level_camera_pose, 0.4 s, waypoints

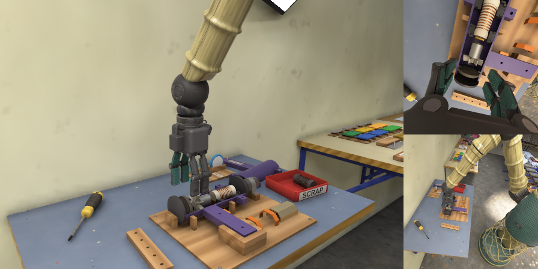R -27 311 714, -1 100 1, 63 1 -78, 68. Base. Camera 411, 0 25 97, 100 -1 0
R493578428499600501563501422068 B500500500

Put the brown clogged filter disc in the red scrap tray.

R493589429499600501563501422068
